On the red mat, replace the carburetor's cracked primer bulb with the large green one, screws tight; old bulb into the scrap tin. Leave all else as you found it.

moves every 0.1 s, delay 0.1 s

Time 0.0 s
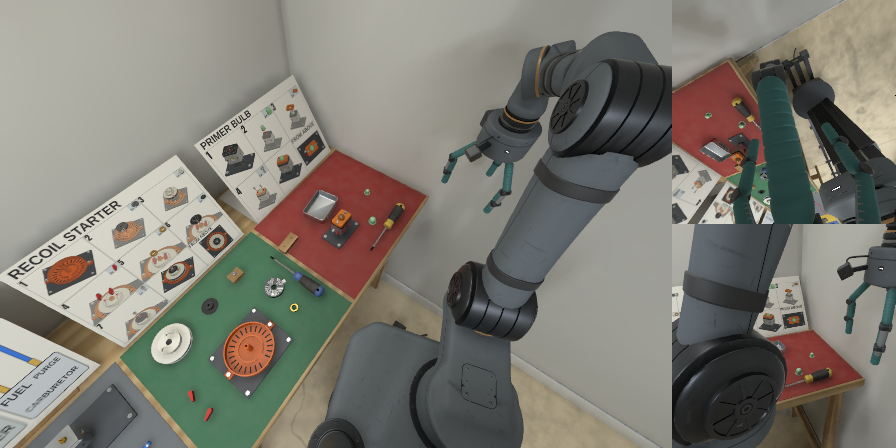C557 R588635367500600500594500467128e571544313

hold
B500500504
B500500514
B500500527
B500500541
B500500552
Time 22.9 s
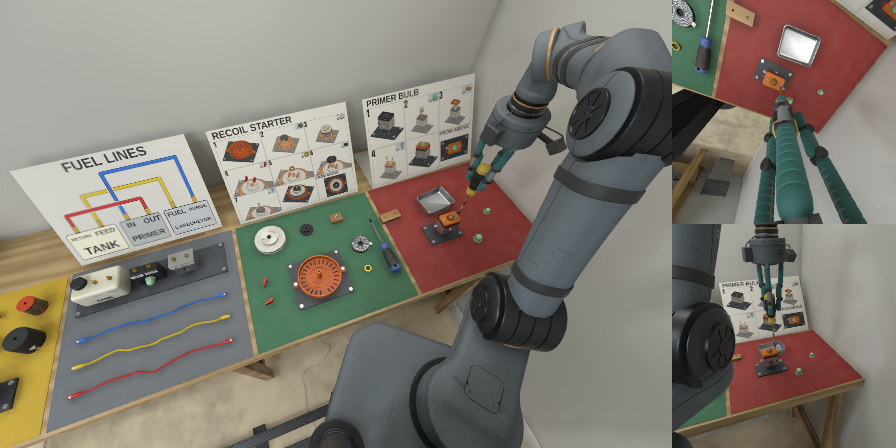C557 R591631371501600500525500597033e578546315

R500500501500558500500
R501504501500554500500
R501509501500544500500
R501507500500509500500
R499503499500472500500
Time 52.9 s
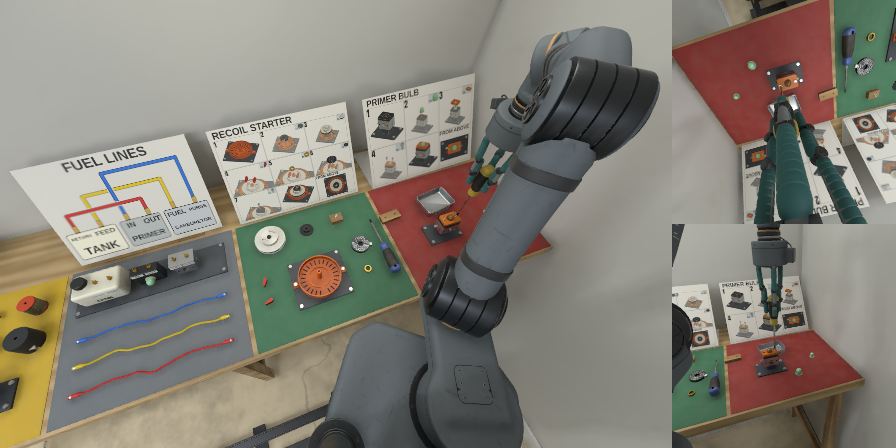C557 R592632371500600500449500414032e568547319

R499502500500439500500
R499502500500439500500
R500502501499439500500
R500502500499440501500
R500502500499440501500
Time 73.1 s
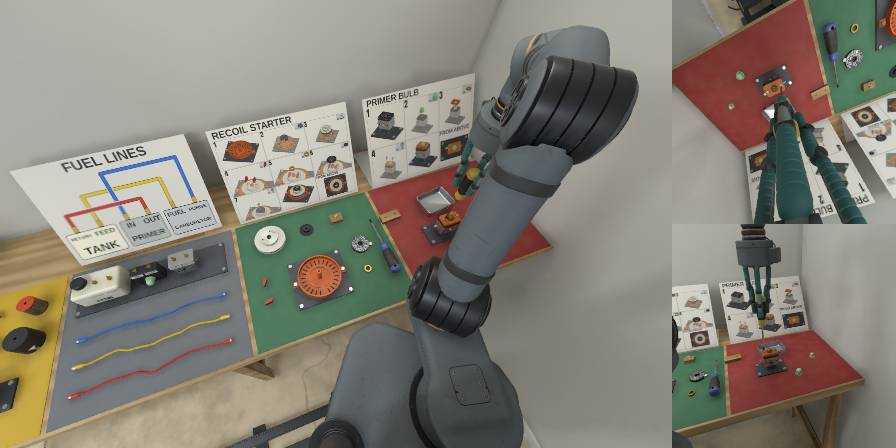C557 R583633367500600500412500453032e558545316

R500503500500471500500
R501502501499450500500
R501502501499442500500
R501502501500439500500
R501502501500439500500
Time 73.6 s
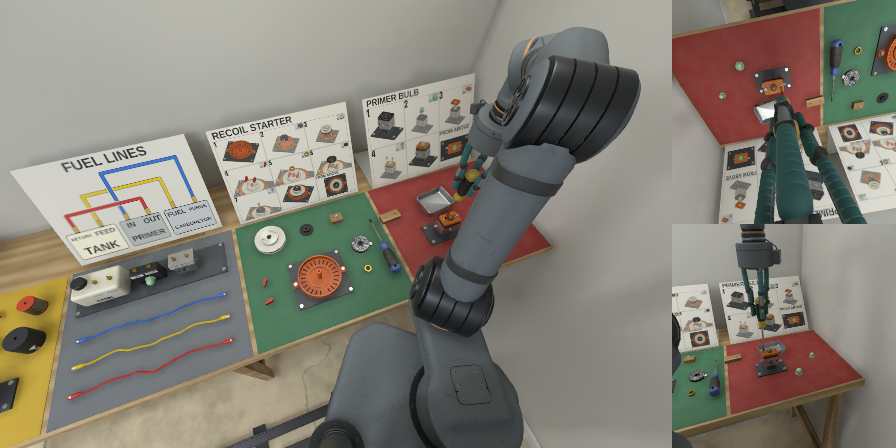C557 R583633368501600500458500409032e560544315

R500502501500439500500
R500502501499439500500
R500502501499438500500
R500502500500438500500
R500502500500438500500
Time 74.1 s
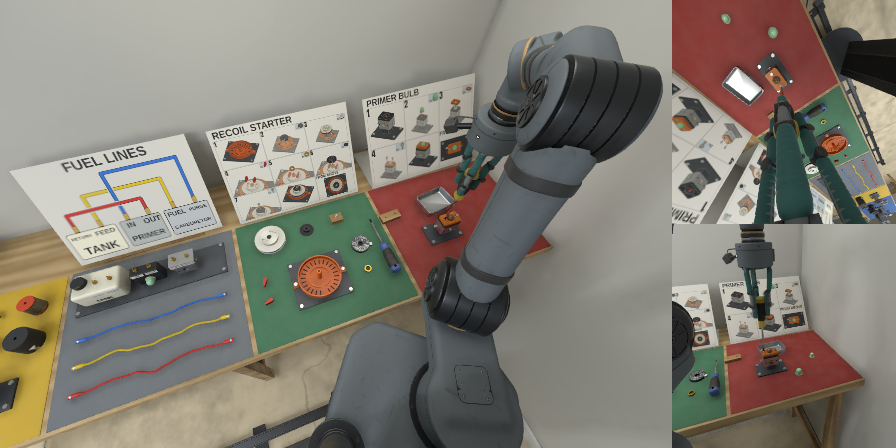C557 R582633368501600500571500430032e564544314

R500502500499438500500
R500502500499438500500
R500502500500439500500
R500502499500439500500
R500502500500439500500
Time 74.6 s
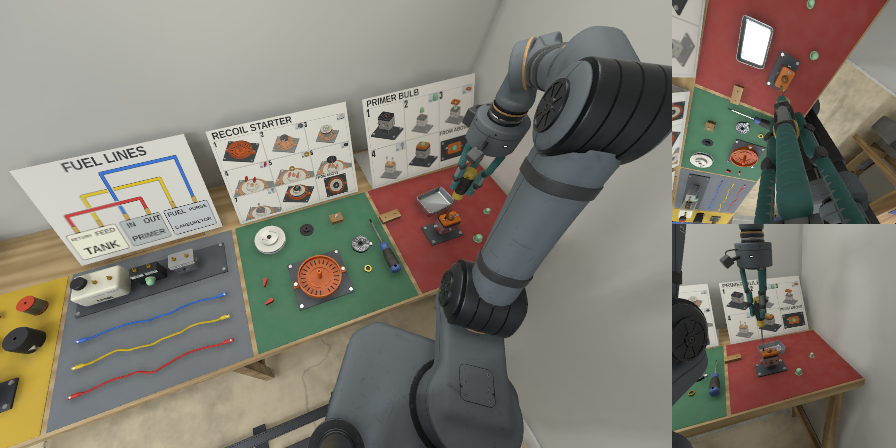C557 R581633368500600500597500523032e568543313

R501502500500439500500
R501502500500438500500
R501502499500438500500
R501502499501439500500
R501502499501444500500
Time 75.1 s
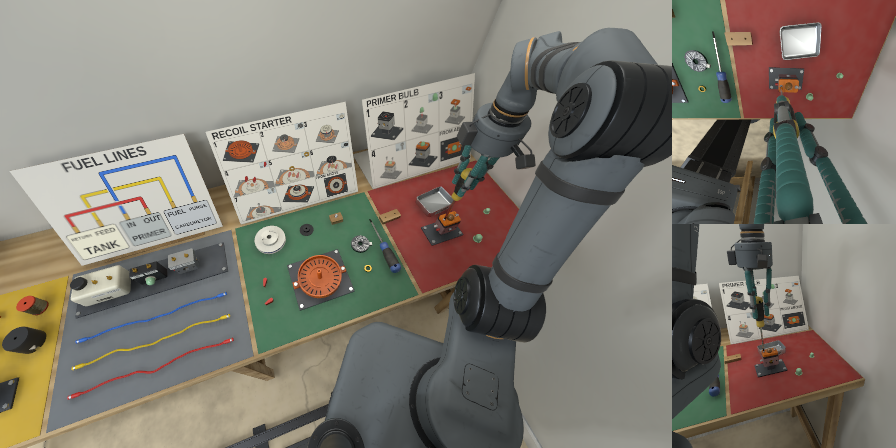C557 R581633368500600500522500598032e572544312

R500502500500451500500
R500502501500470499500
hold
R500502500501497500500
hold
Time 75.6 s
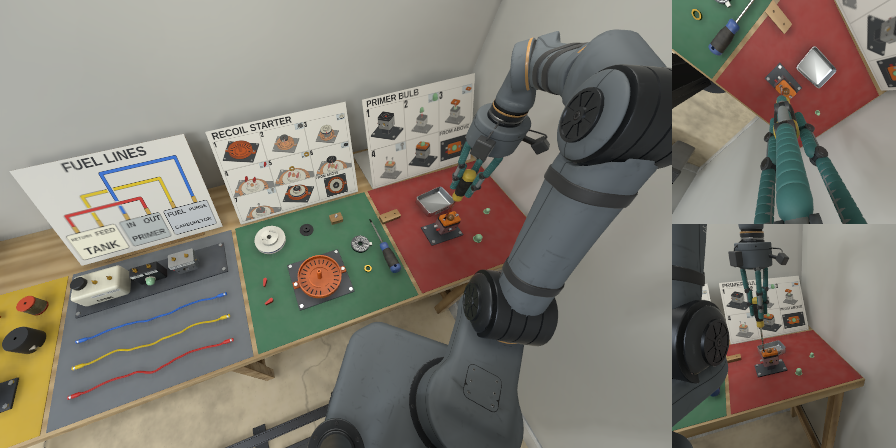C557 R582633367500600500467500594032e574544312

hold
R500498501
R500494501500503500500
R500494501500519500500
R500496500500538500500
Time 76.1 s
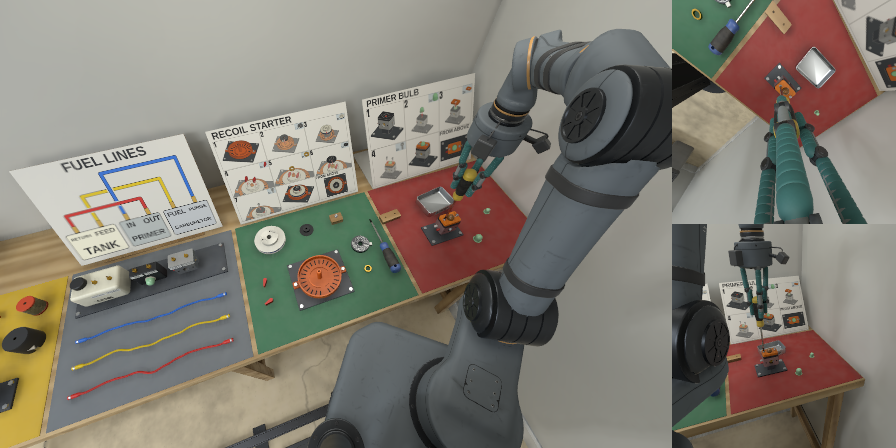C557 R582632367500600500471500596032e573544311

R499499500500551500500
R499500501500557500500
R500500502500559499500e489499503
R501499501500560499500
R500500501500560500500
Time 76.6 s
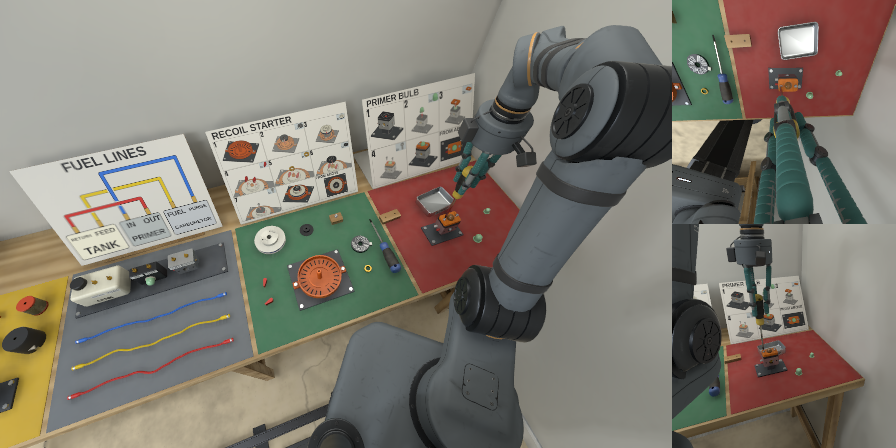C557 R581631368500600500564500577032e569543312

R501500501500560500500
R502500501500559499500
R501500501500560499500
R501499500500560499500
R501499500500560500500
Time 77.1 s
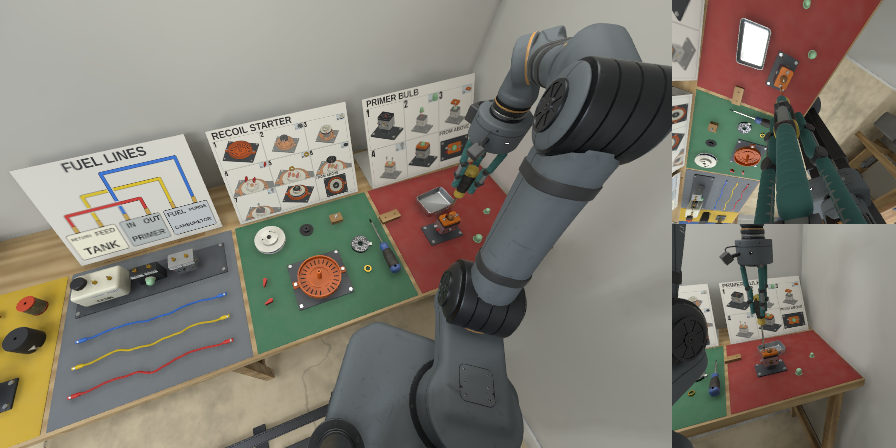C557 R582631368500600500597500475032e565544314

R501500499500559500500
R501500499500559500500
R501500499500560499500
R501500499500560499500
R500500499500560499500
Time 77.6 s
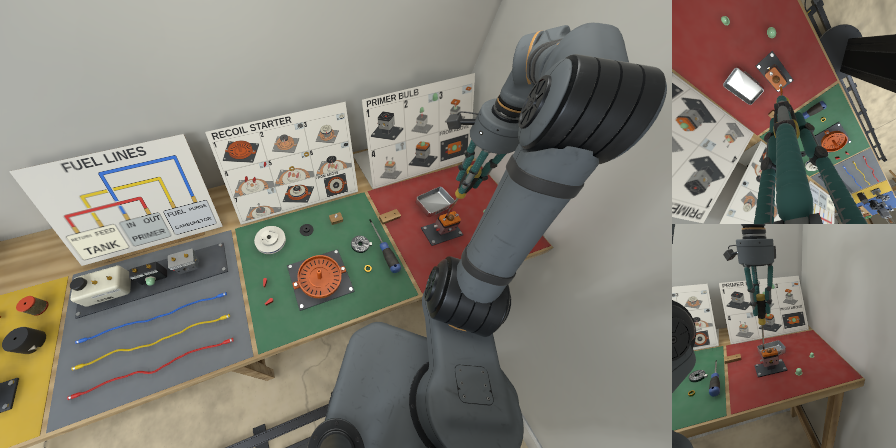C557 R583631368500600500520500402032e562544315

R500500499500560499500
R500500499500560499500
R499500498500559500500
R499504498500555500500
R499508499500544499500
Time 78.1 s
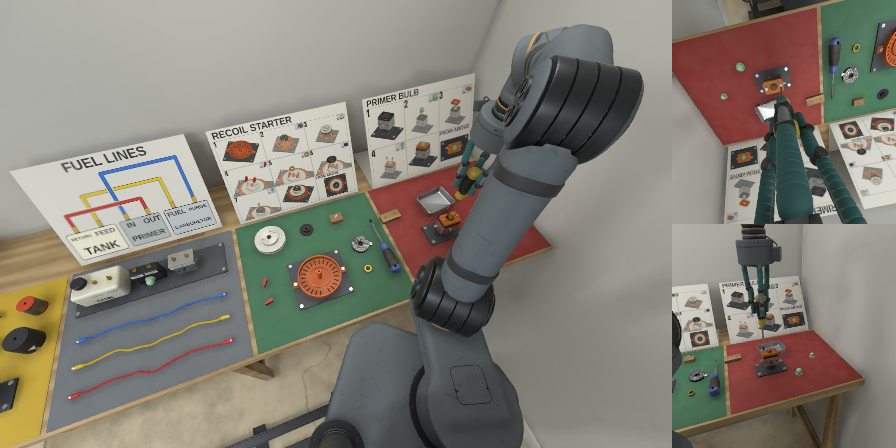C557 R582631367500600500421500438032e559545316

R500507500500508499500
R500503500500471500500
R501502501499450501500
R501502501499442501500
R501502501499439500500
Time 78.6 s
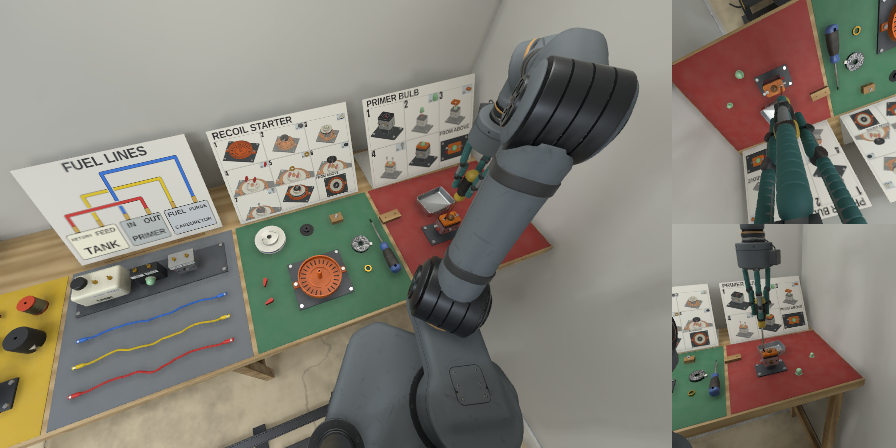C557 R583633368500600500439500421032e560545316

R500502501500439500500
R500502501500439500500
R500502501500439500500
R500502501499438500500
R500502501499439500500
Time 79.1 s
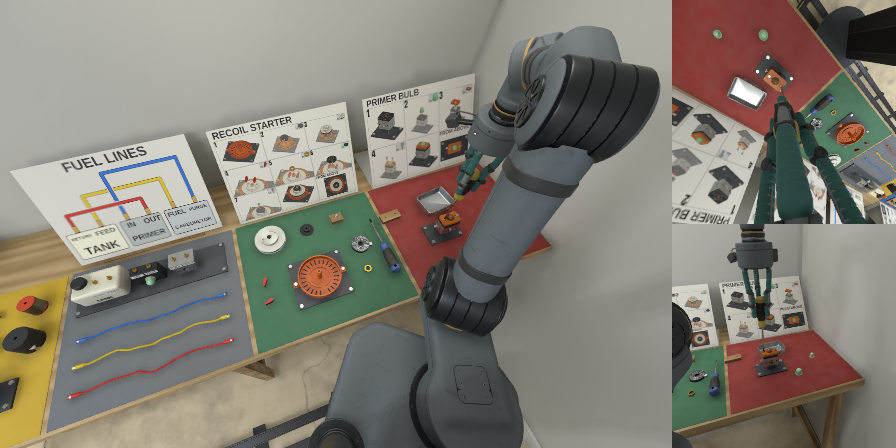C557 R582633368501600500544500410032e563544315

R500502500500439500500
R500502500500438500500
R500502500500439500500
R500502500500439500500
R500502500500438500500
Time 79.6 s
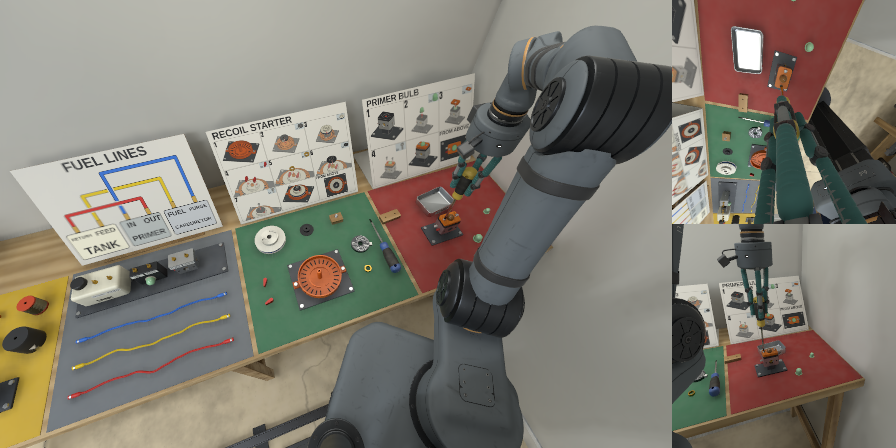C557 R582633368500600500600500500032e568543314

R500502500500438500500
R500502500500439500500e504500498
R501502499500438500500
R500502499500439500500
R501502499501440500500
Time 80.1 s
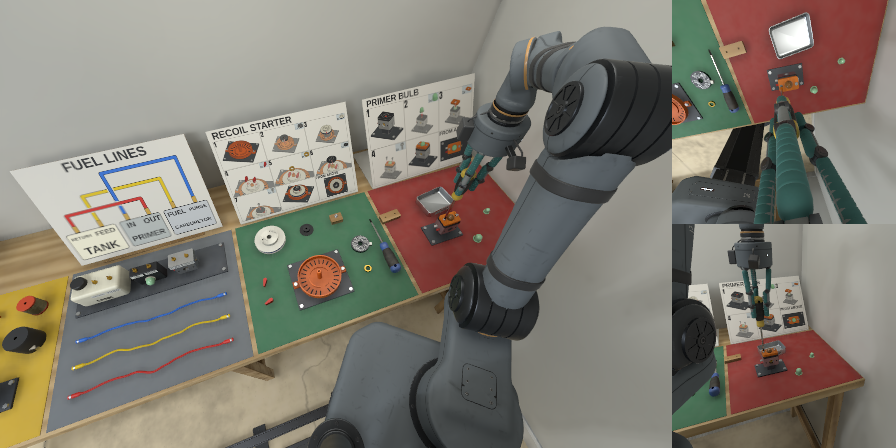C557 R581633368500600500543500590032e571544312

R501502500501443500500
R501502500500451500500
R500502501500470500500
hold
R500502500501497500500
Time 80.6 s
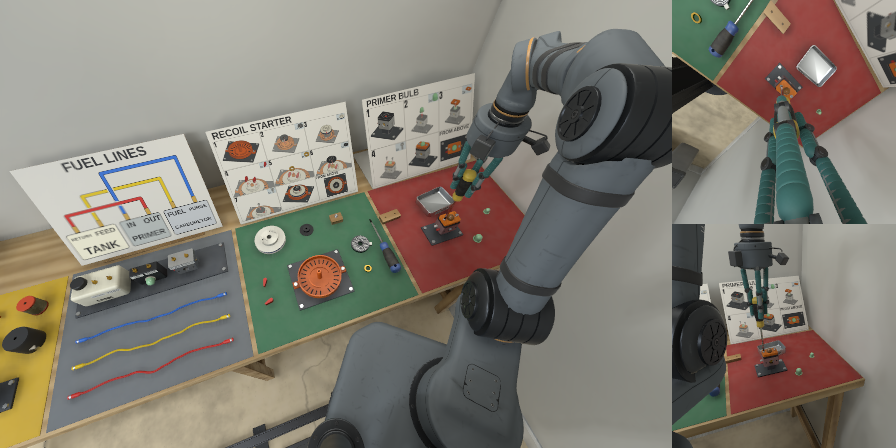C557 R582633367500600499467501594032e573544312

hold
hold
R500498501
R500494501500502500500
R500493501500519500500
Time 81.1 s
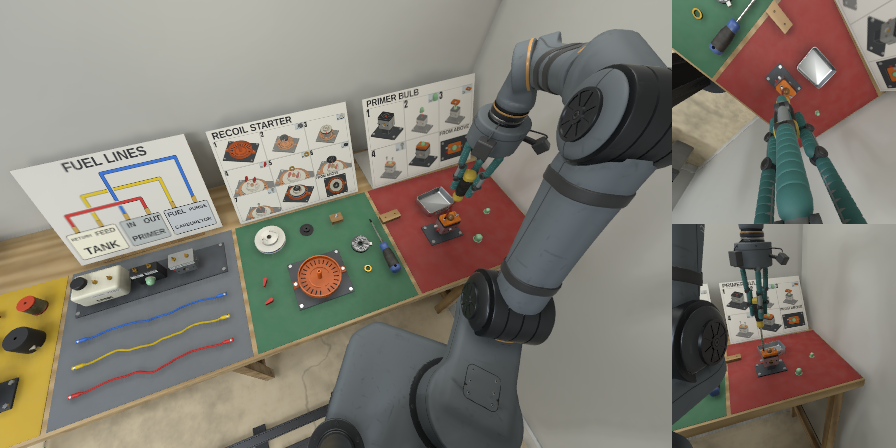C557 R581632367500600500466500594032e573544311

R500496500500539500500
R499499501500551500500
R499500501500557500500
R500500502500559499500
R500500501500560499500
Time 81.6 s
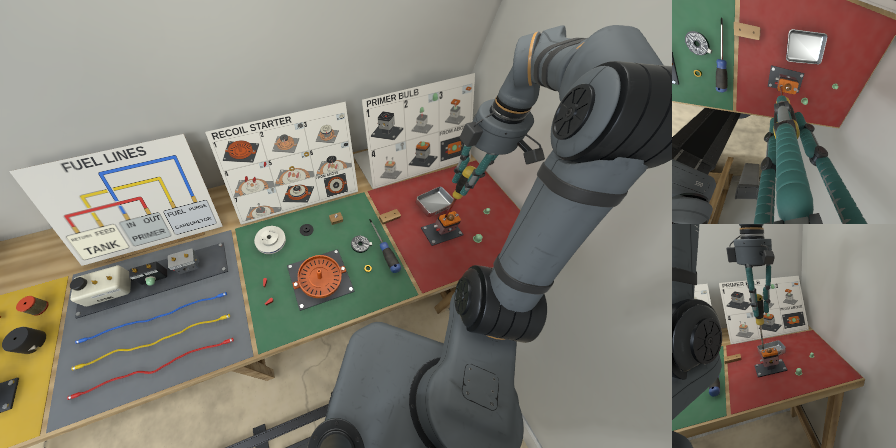C557 R581631368500600500546500589032e570543312

R500500501500560500500
R501500501500560500500
R502500501500559499500
R502500501500559499500
R501499501500560499500
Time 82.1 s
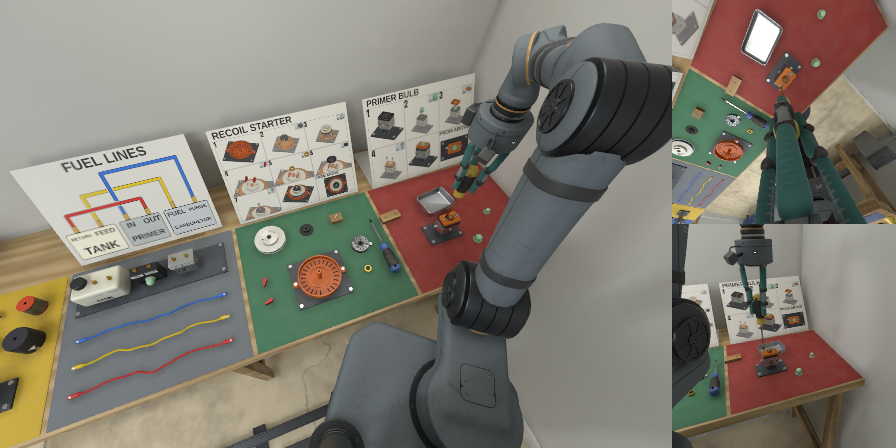C557 R582631368500600500600500498032e566543313

R501499500500561500500
R501500499500560500500
R501500499500560499500
R501500499500560499500
R501500499500559499500
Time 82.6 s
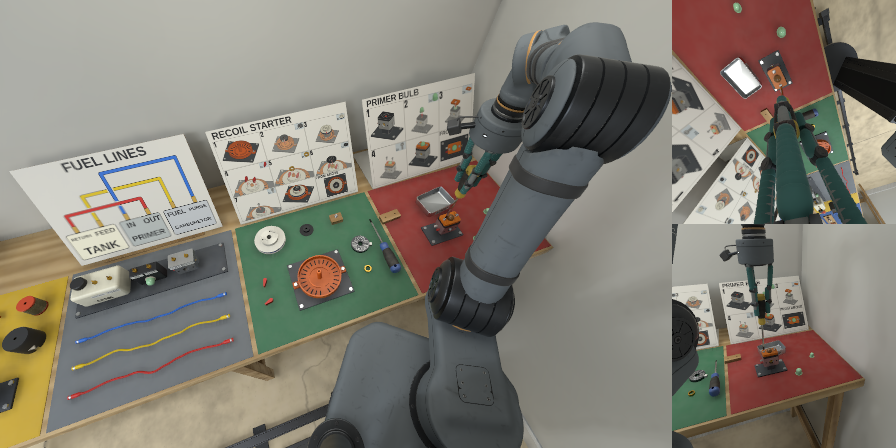C557 R582631368500600500541499409032e563544315

R501500499500560499500
R500500499500560499500
R499500498500559500500
R499500498500558500500
R500504499500555499500
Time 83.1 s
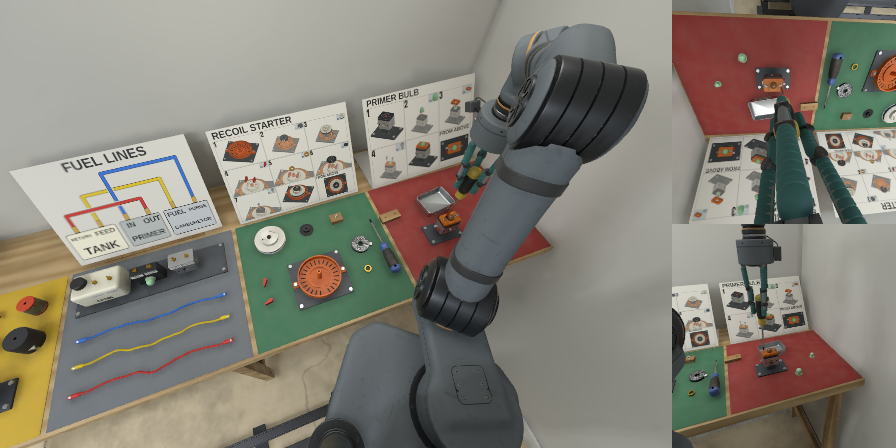C557 R583631367500600499436499423032e560545315

R500508499500544499500
R499507500500509500500
R500503500500472500500
R501502501499450500500
R501502501499442501500e504500502
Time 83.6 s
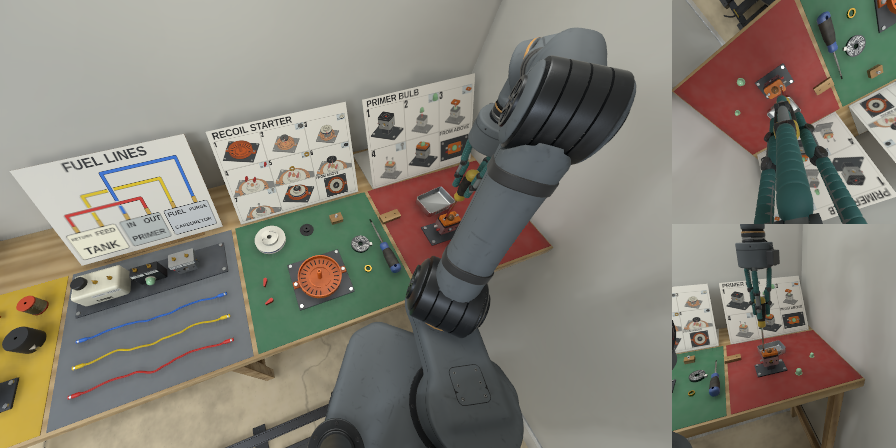C557 R583633368501600500423501436032e559545316

R500502501499439501500
R500502501500438500500
R499502501500439500500
R500502501499439500500
R500502501499438500500
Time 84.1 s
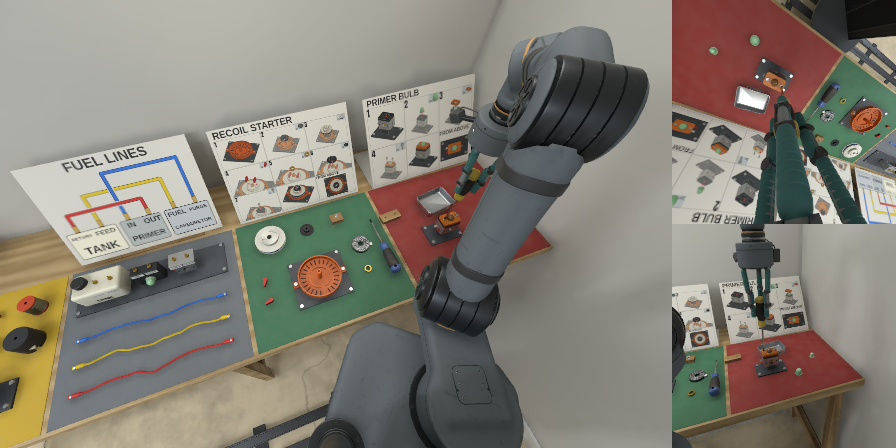C557 R582633368501600500523500403031e562544316

R500502500500438500500
R500502500500439500500
R500502500500439500500
R500502500499439500500
R500502500500438500500
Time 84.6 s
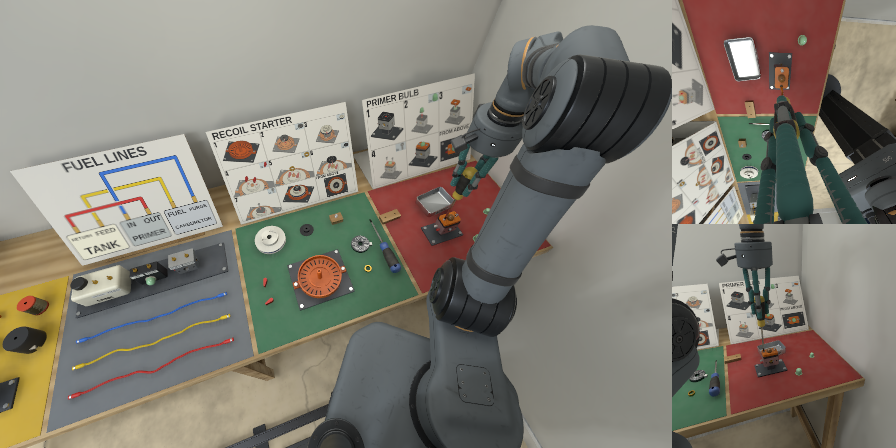C557 R582633368500600500599500489031e566544314

R500502499500438500500
R500502499500439500500
R500502499500439500500
R500502499500438500500
R501502499500438500500
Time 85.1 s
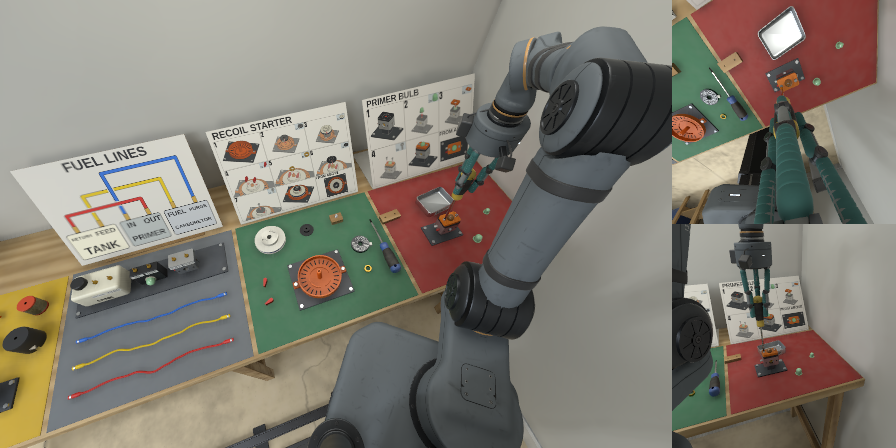C557 R581633368500600500553500585031e570543313

R501502499500439500500
R501502500500444500500
R501502500500452500500
R500502500501470500500
R500502500501488500500
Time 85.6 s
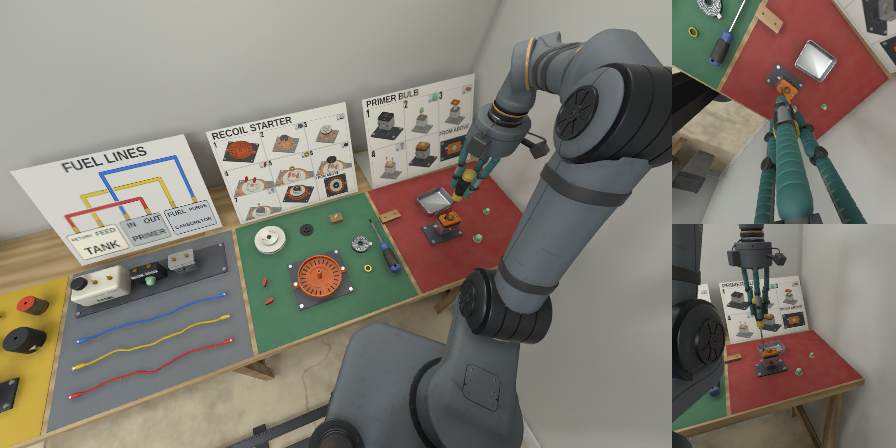C557 R581633367500600499470501595031e573544312

hold
hold
R500498501
R500494500500503500500
R500494500501519500500
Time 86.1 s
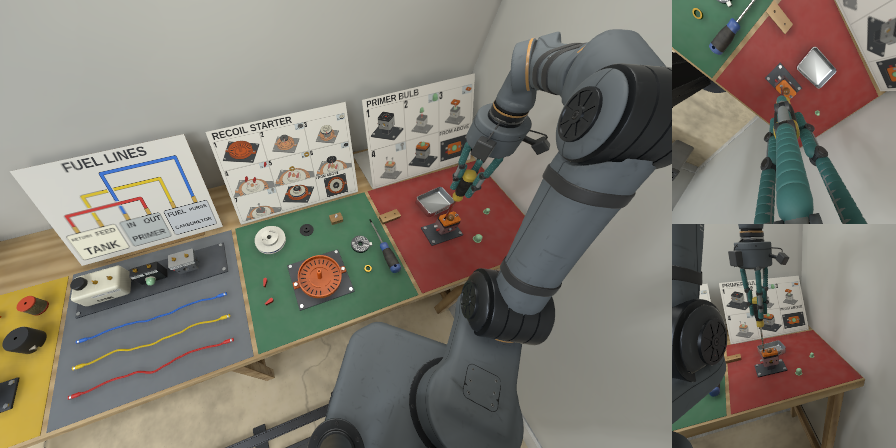C557 R581632367500600500466500594032e573544311

R500496501501538500500
R499498501500551500500
R499500502499557500500
R500500502500559500500
R500500501500560500500
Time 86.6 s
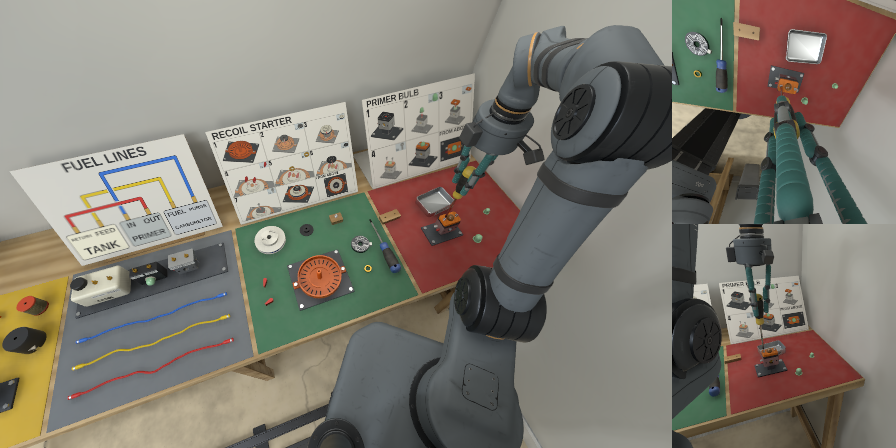C557 R581631368500600500546500589031e570543312

R501500501500560500500
R501500501500560499500e489501505
R501500502500560499500
R500500501500559499500
R502499500500559500500
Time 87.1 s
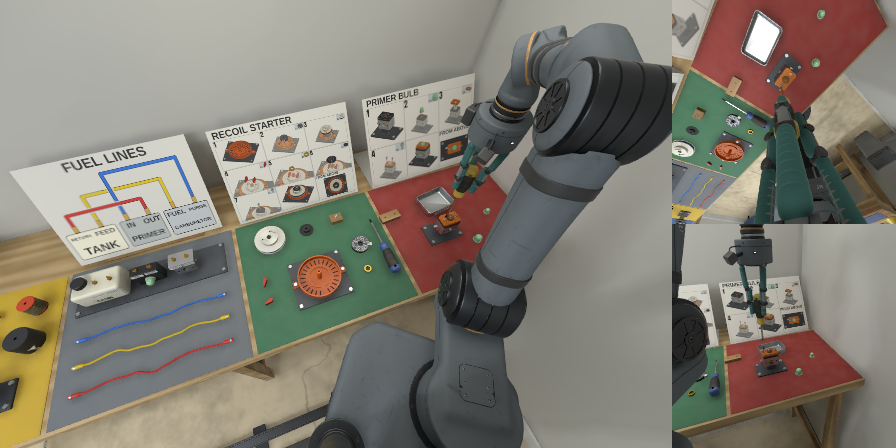C557 R582631368500600500600500497031e565543313

R502499500500560500500
R502500500500560500500
R501500499500560499500
R501500499500560499500
R501500499500560499500
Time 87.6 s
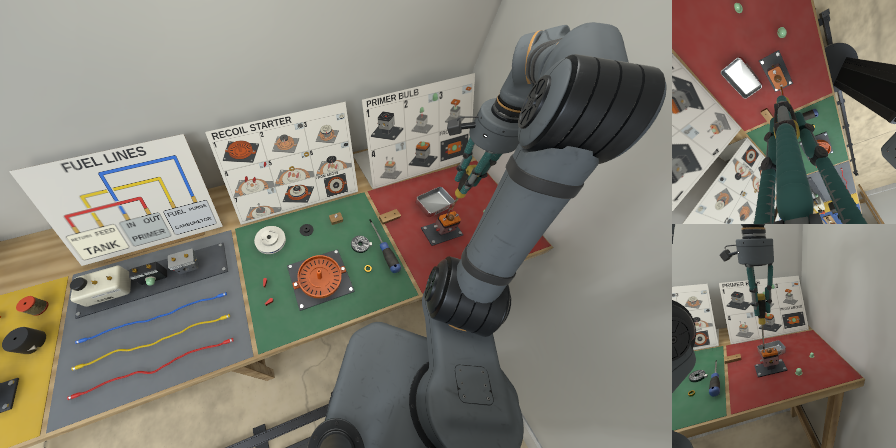C557 R582631368500600500541500409031e562544315

R501500499500560500500
R500500498500559500500
R500500498500560499500
R499500499500559499500
R499504499500555500500
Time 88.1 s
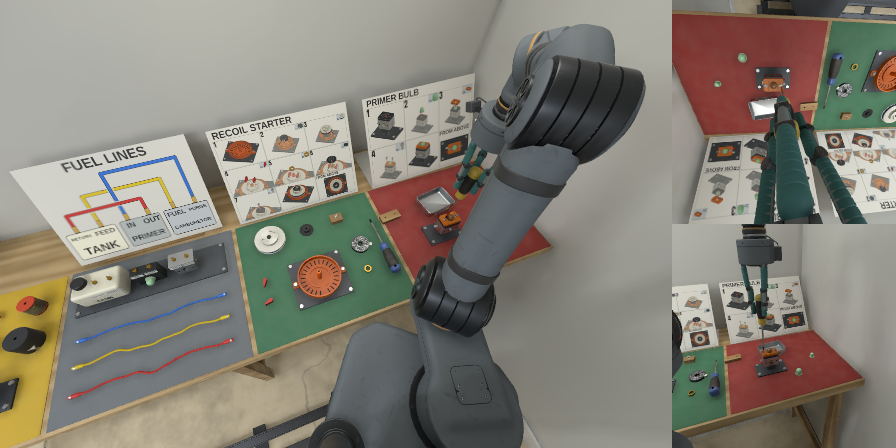C557 R583631367500600500436500423031e559545316

R499508499500544500500
R500507499500509500500
R500503500500471500500
R501502501499450500500
R501502502499442500500
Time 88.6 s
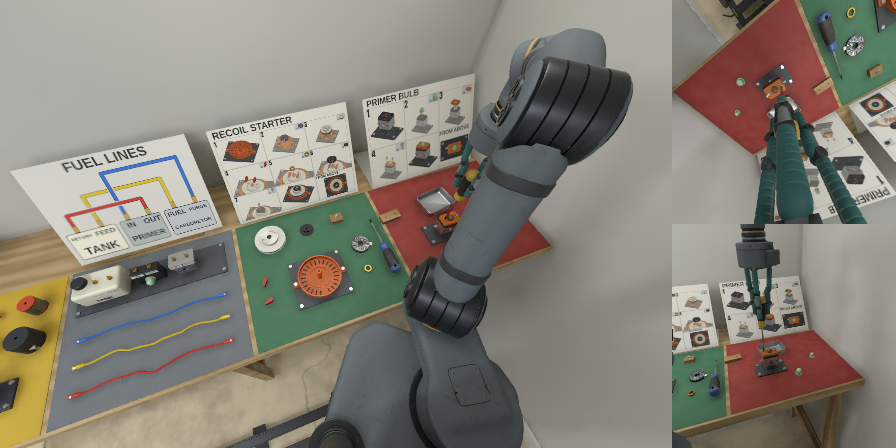C557 R583633368500600500423501436031e559545316

R501502501499439500500
R500502501500438500500
R500502501500438500500
R500502501500439500500
R500502501500439500500
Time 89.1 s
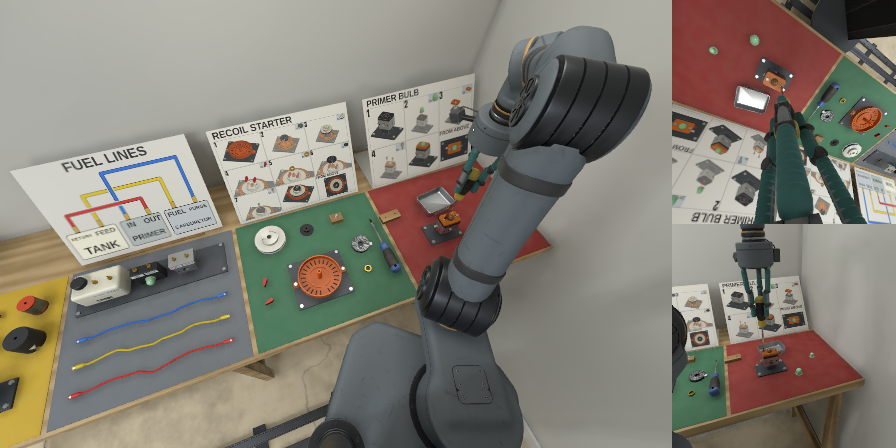C557 R582633368501600500523500403031e562544315

R500502501500438500500
R500502501500439500500
R500502500500439500500
R499502500500439500500
R499502500500439500500
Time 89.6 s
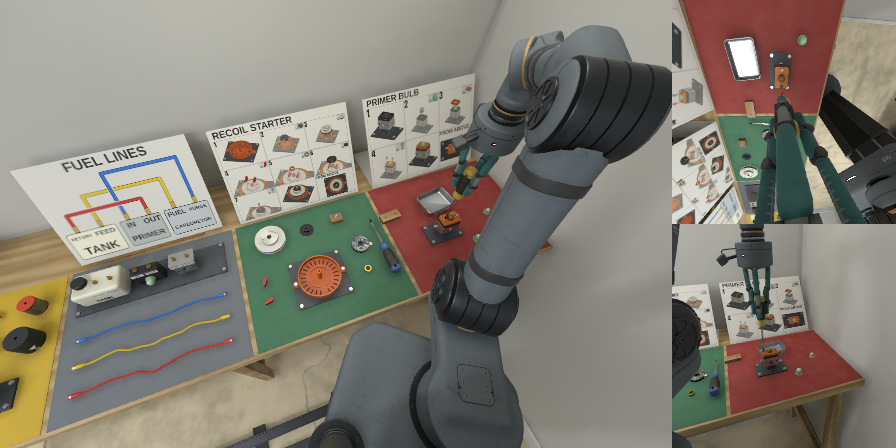C557 R582633368500600500598500478031e566544314

R500502500500438500500
R500502499500438500500
R500502499500439500500e504500497
R500502499500439500500
R500502499500439500500
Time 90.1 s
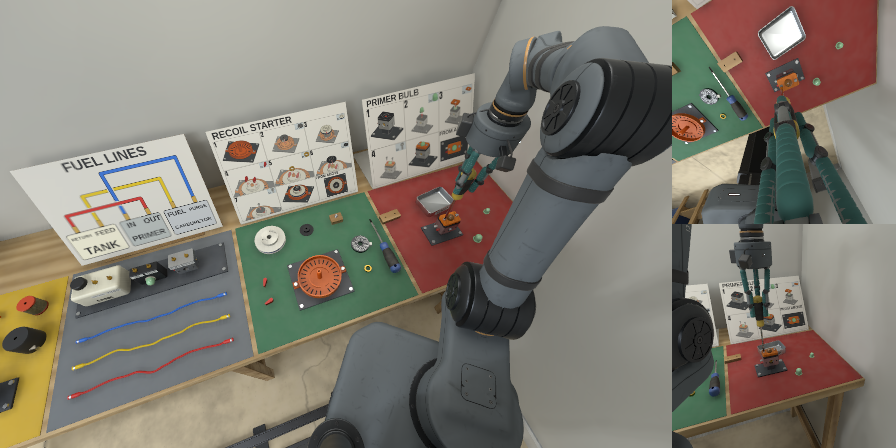C557 R581633368500600500562500578031e569543313

R501502499500439500500
R501502499500443501500
R501502500500451500500
R500502500500470500500
hold
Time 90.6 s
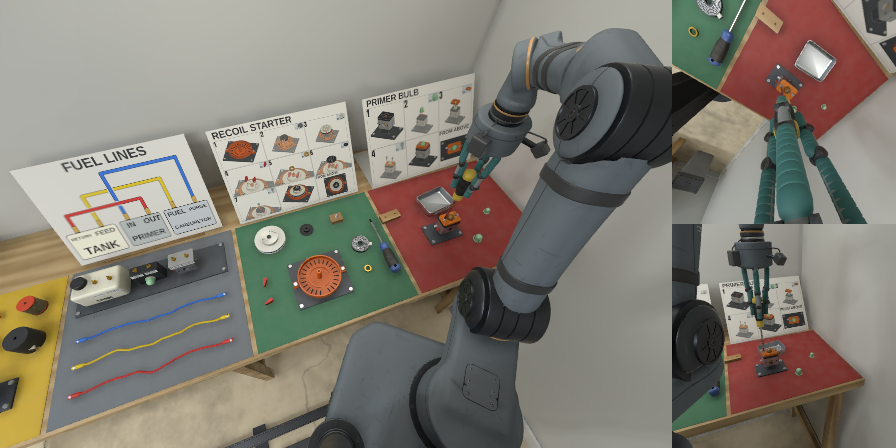C557 R581633367500600500470500595031e572544312

hold
hold
R500498500
R500494500501502500500
R500494500501519500500
R500496500500538500500
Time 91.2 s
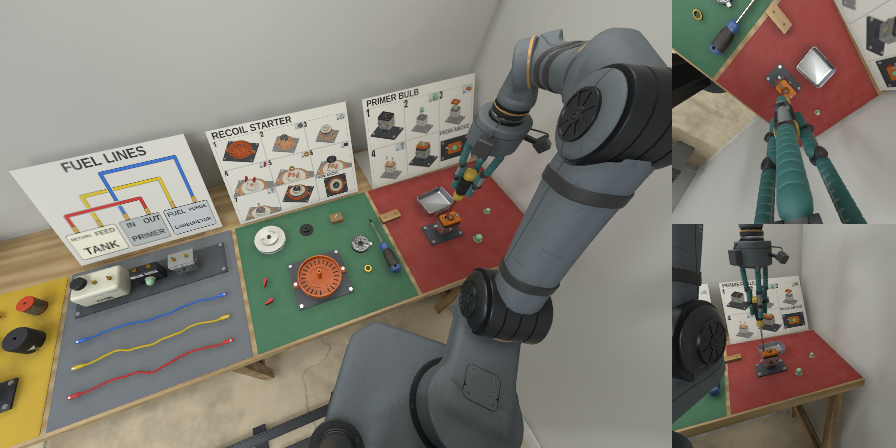C557 R581631367500600500471500596031e572543310

R499499501500551500500
R499500503500557500500
R499500502500559500500
R500500501500559500500
R501500501500559500500
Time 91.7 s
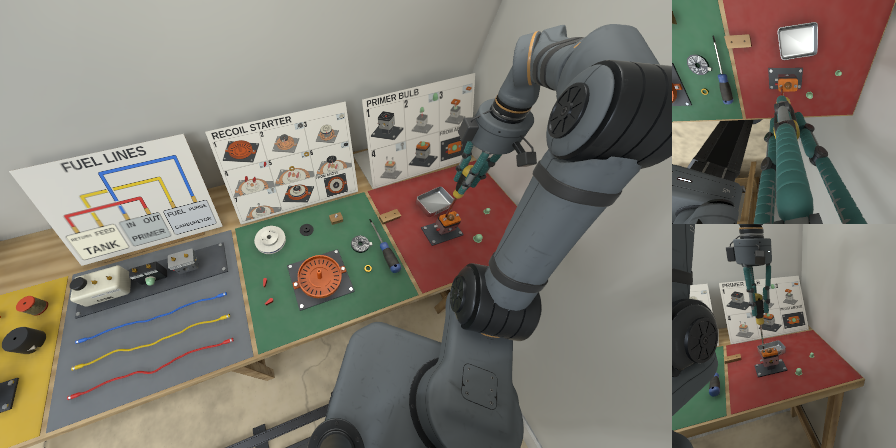C557 R581631368500600501573500569031e569543312

R501500502500560500500
R501500502500560499500
R501499501500560499500
R501499500500560500500
R502500500500559500500
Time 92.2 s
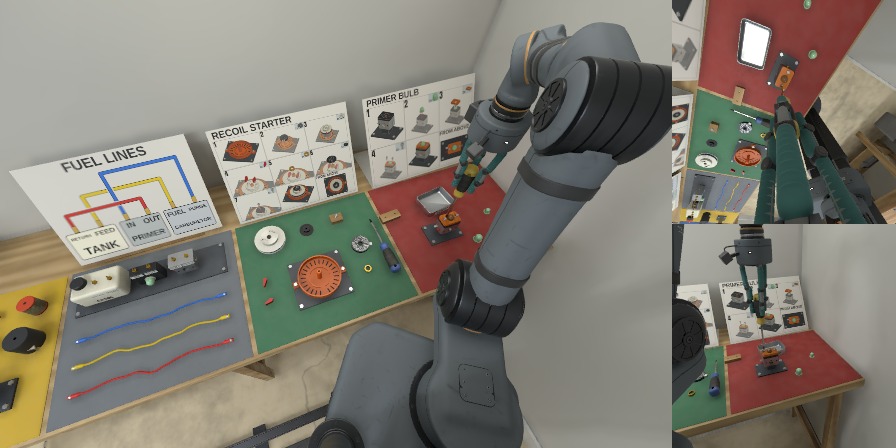C557 R582631368501600500597500475031e565543314

R502500500500560500500e490501504
R501500500500560499500
R500500499500559499500
R501500498500560499500
R502499498500560500500
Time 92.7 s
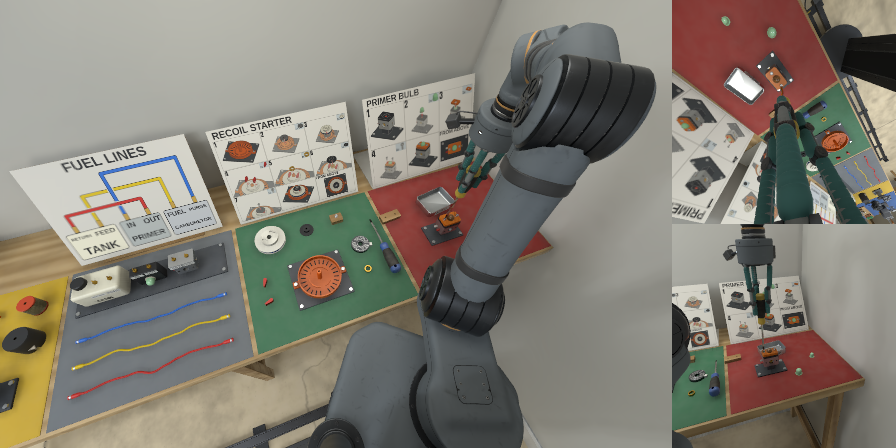C557 R583631368500600500520500402031e561544315

R501499499500560500500
R500500499500560499500
R499501498500559499500
R499505498500555500500
R500508499500544500500
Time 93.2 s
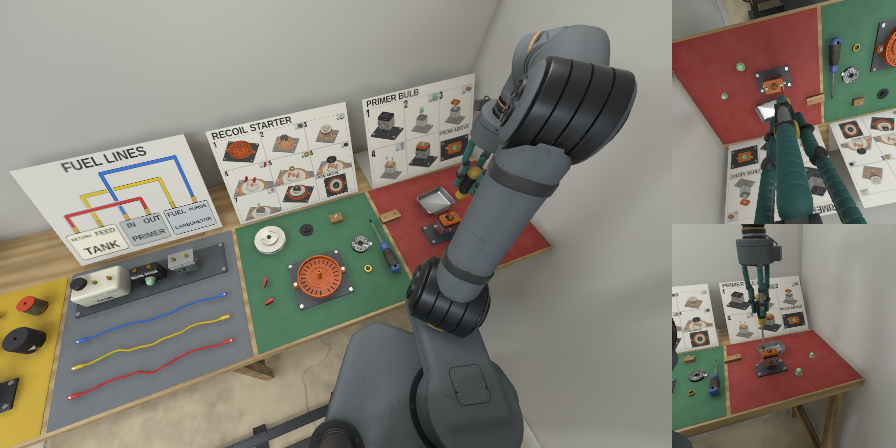C557 R583631367500600500421500438031e558545316

R501506500499508500500
R500503501499471500500
R500502501500450500500
R500502501500442500500
R500502501500439500500
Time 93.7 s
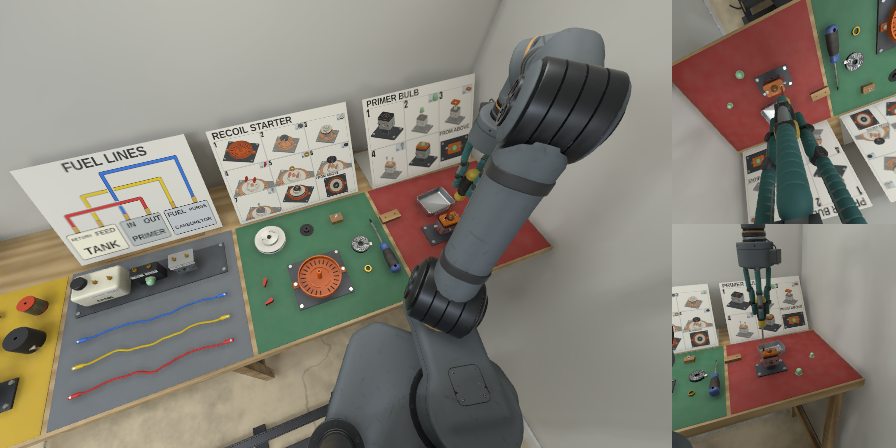C557 R583633368500600500439500421031e559545316

R500502502499439500500
R500502502499439500500
R500502501500439501500
R500502500500439501500
R500502500500438500500
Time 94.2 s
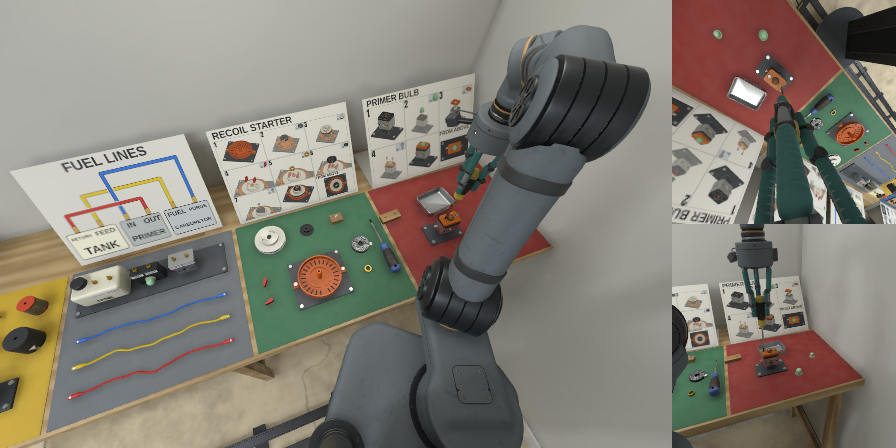C557 R582633369500600500554500416031e562544316

R499502501500438500500
R499502500500439500500
R499502500500439500500
R500502499500438500500
R500502499500439500500
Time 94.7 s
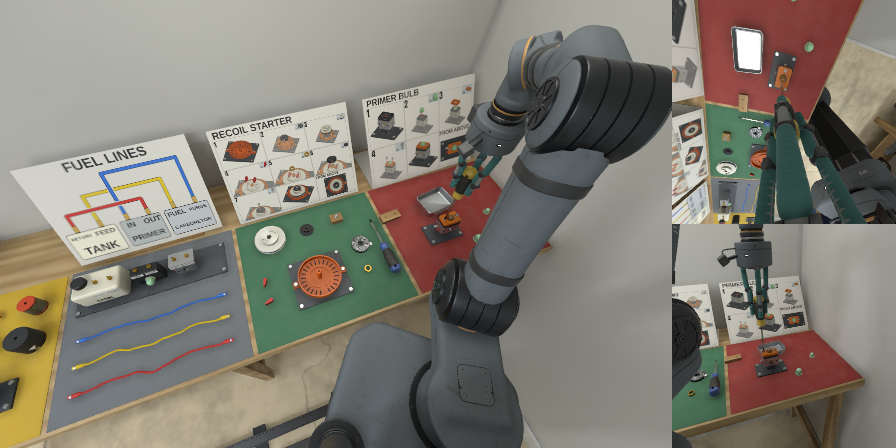C557 R581633368500600500600500501031e566543314

R500502499500439500500
R500502499500439500500
R500502499500438500500
R501502499500438500500
R501502499500439500500
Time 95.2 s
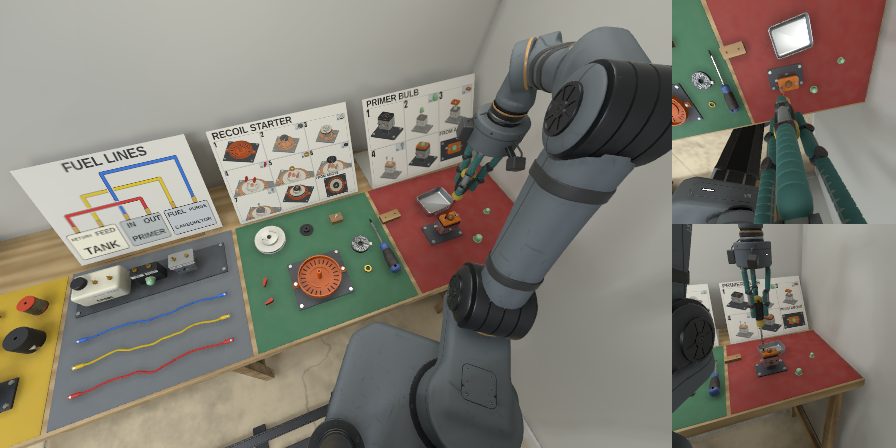C557 R581633368500600500543500590031e570543312

R501502499500444500500
R501502500500451500500
R501502500500470500500
R500502500500489500500
R500502500
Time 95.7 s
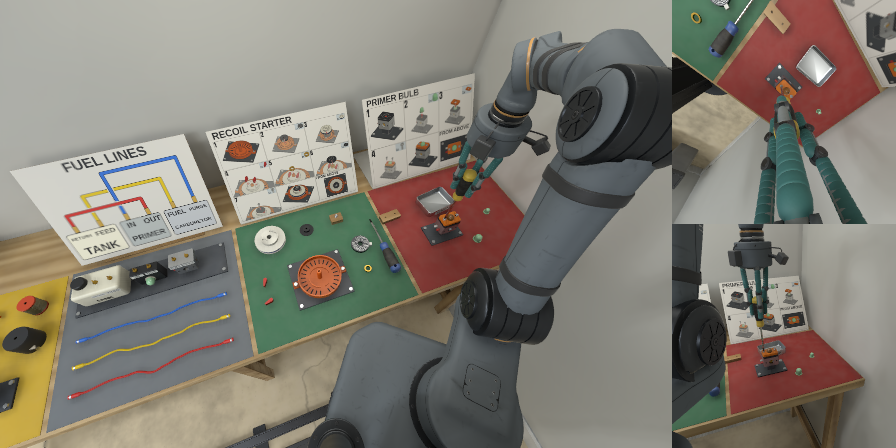C557 R581633367500600500467500594031e573544311

hold
hold
R500498501
R500494501500502500500
R500493501500519500500
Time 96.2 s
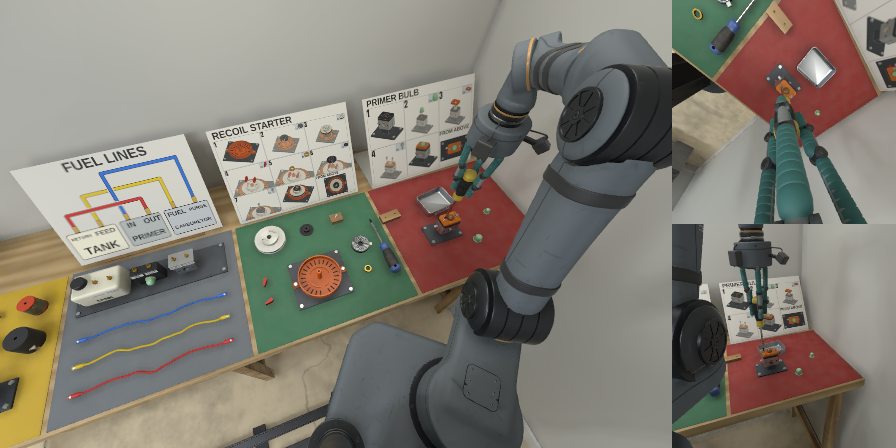C557 R581632367500600500467500594031e573543311

R500496500501538500500e492499500
R499499501500551500500
R498500502500557500500
R500500502500559499500
R501500501500559499500
